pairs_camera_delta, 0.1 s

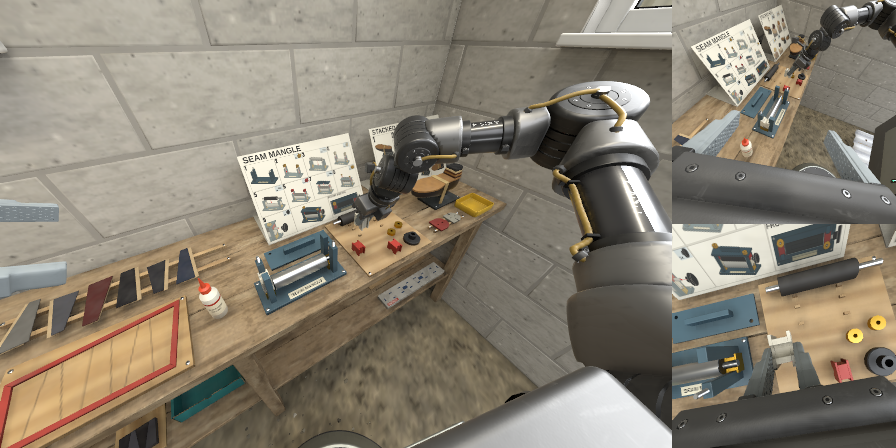R 82 -15 664, -23 44 87, 85 -34 40, 25. L -297 16 228, 60 -1 80, 71 48 -52, 110. Base. Head -17 40. Camera 1377, 0 -76 -65

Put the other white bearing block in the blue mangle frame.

R: position x=-42 y=+0 z=-40 rotation rx=-0.2 ry=-0.1 rz=+0.0 grip=-25 | L: position x=+0 y=+0 z=+0 | base forward=+0 left=+0 turn_left=+0.0 | head pan=-0.1 tilt=+0.1
